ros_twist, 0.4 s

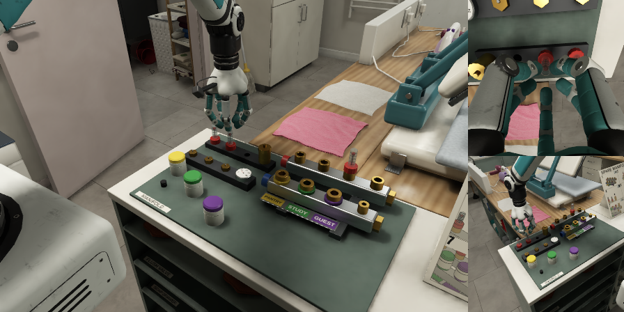R 697 126 106, 0 0 -100, 89 45 0, 28, tips 0 -22 146, 21 -7 147, 13 18 147, -13 18 146, -21 -6 146. Base. Camera 40 -318 538, 69 46 -56, 53 -85 -3

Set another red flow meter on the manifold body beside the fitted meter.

twist: {linear: {x: -0.001, y: -0.002, z: -0.028}, angular: {x: 0.00, y: 0.00, z: 0.00}}
gripper: {position: 0.028}
thumb: {thumb_x: 0.000, thumb_y: 0.000, thumb_z: 0.000}
index: {index_x: 0.000, index_y: 0.000, index_z: 0.000}
middle: {middle_x: 0.000, middle_y: 0.000, middle_z: 0.000}
ring: {ring_x: 0.000, ring_y: 0.000, ring_z: 0.000}
little: {little_x: 0.000, little_y: 0.000, little_z: 0.000}
cmd_vel: {linear: {x: 0.000, y: 0.000}, angular: {z: 0.000}}
